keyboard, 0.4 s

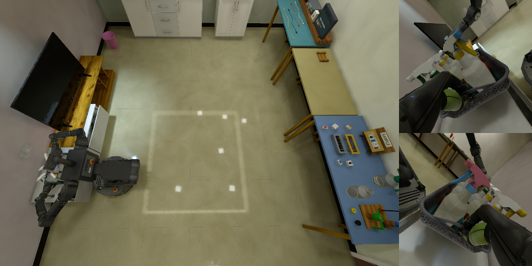R -1611 1923 511, -2 94 -33, 13 -32 -94, 0, tips 15 43 123, 24 48 125, 6 45 122, -10 43 56, -22 42 51. L -1563 1923 157, -10 94 31, 12 33 -94, 0, tips 16 -48 122, 24 -52 125, 6 -48 124, -10 -43 56, -22 -42 51. Base. Camera 2482, 2 93 38, 100 -2 0

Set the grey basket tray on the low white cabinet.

R> a26 f22 s13 e4 l1 L> a49 f24 s15 e3 l1
